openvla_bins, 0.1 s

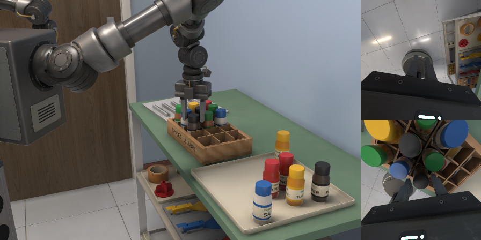R 44 -10 1360, 2 93 36, 93 11 -34, 51. L -516 -156 1646, 2 93 37, 99 4 -15, 16. Base. Camera 1375, -2 -93 -36

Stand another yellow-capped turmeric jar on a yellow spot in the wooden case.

128 123 126 128 128 128 118 128 128 128 128 128 128 38 128 128 128
